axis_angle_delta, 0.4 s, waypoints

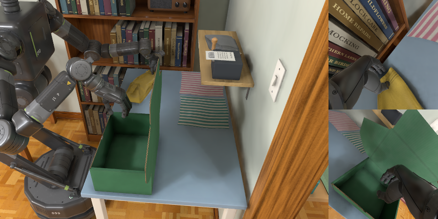R 440 -310 1002, 0 0 -100, 99 11 0, 30, tips 15 24 124, 21 69 125, 4 70 125, -12 70 122, -28 72 109. L 559 379 776, -3 -7 -100, -40 -91 7, 32, tips 15 -24 124, 21 -70 125, 4 -70 125, -13 -71 122, -28 -72 109. Base. Camera 605 -1078 1623, 1 78 -62, 100 0 1

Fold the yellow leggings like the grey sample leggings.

right position: 0.0 0.1 0.0; gripper: 3.0; thumb: 0.0 0.0 0.0; index: 0.0 0.0 0.0; middle: 0.0 0.0 0.0; ring: 0.0 0.0 0.0; little: 0.1 0.0 0.0
left position: -0.2 -0.3 -0.3; rotation: 0.75 0.64 0.18 0.2; gripper: 1.8; thumb: 0.1 -1.1 -0.2; index: 0.0 0.4 -0.1; middle: 0.0 0.3 -0.1; ring: 0.0 0.5 0.0; little: 0.0 0.5 0.0
base: 0.0 0.0 0.0
